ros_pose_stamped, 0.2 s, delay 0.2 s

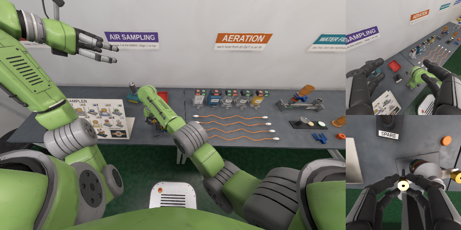R 510 139 138, 0 0 -100, 6 -100 0, 13, tips 18 -15 147, 18 14 146, -18 14 147, -18 -15 147. L 517 251 594, 62 -54 -57, -66 -75 0, 85, tips 18 50 147, 18 -50 147, -18 -50 147, -18 50 147. Base. Camera 106 5 792, 57 2 -82, 3 -100 0
right_pose: {position: {x: 0.5100, y: 0.1391, z: 0.1376}, orientation: {x: -1.000, y: -0.031, z: 0.001, w: 0.001}}
right_gripper: {position: 0.0130}
right_thumb: {thumb_x: 0.0185, thumb_y: -0.0148, thumb_z: 0.1467}
right_index: {index_x: 0.0184, index_y: 0.0142, index_z: 0.1465}
right_middle: {middle_x: -0.0184, middle_y: 0.0141, middle_z: 0.1467}
right_ring: {ring_x: -0.0184, ring_y: -0.0148, ring_z: 0.1468}
left_pose: {position: {x: 0.5174, y: 0.2509, z: 0.5939}, orientation: {x: 0.830, y: -0.311, z: 0.432, w: 0.164}}
left_gripper: {position: 0.0846}
left_thumb: {thumb_x: 0.0184, thumb_y: 0.0502, thumb_z: 0.1467}
left_index: {index_x: 0.0184, index_y: -0.0504, index_z: 0.1467}
left_middle: {middle_x: -0.0184, middle_y: -0.0505, middle_z: 0.1468}
left_ring: {ring_x: -0.0184, ring_y: 0.0503, ring_z: 0.1469}
base: {forward: 0.0000, left: 0.0000, turn_left: 0.000}

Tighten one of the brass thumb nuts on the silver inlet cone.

right_pose: {position: {x: 0.5101, y: 0.1403, z: 0.1393}, orientation: {x: -0.882, y: -0.472, z: 0.002, w: -0.001}}
right_thumb: {thumb_x: 0.0185, thumb_y: -0.0150, thumb_z: 0.1461}
right_index: {index_x: 0.0184, index_y: 0.0140, index_z: 0.1463}
right_middle: {middle_x: -0.0184, middle_y: 0.0145, middle_z: 0.1468}
right_ring: {ring_x: -0.0184, ring_y: -0.0144, ring_z: 0.1469}
left_pose: {position: {x: 0.5170, y: 0.2507, z: 0.5946}, orientation: {x: 0.830, y: -0.312, z: 0.433, w: 0.163}}
left_gripper: {position: 0.0849}
left_thumb: {thumb_x: 0.0184, thumb_y: 0.0503, thumb_z: 0.1467}
left_index: {index_x: 0.0184, index_y: -0.0506, index_z: 0.1463}
left_middle: {middle_x: -0.0184, middle_y: -0.0507, middle_z: 0.1468}
left_ring: {ring_x: -0.0184, ring_y: 0.0511, ring_z: 0.1468}
base: {forward: 0.0000, left: 0.0001, turn_left: 0.000}
